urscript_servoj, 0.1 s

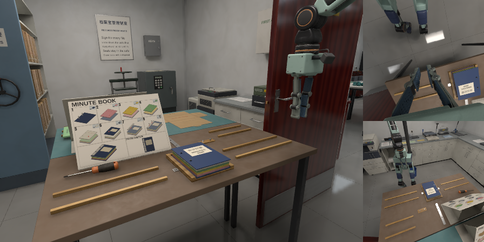R joints -19 6 2 116 0 58 7, 391 140 247, 0 0 -100, -25 97 0, 22. Torso joints 404. Base. Camera -192 645 411, 95 -17 -27, -19 -98 -3
servoj([-0.3358, 0.1104, 0.0363, 2.0184, -0.0026, 1.0161, 0.1197])
rq_move(214)
set_torso([0.404])
set_base([0.000, 0.000, 0.0000])

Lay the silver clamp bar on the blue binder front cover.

servoj([-0.3373, 0.1118, 0.0372, 2.0173, -0.0036, 1.0160, 0.1228])
set_base([0.004, 0.007, 0.0000])
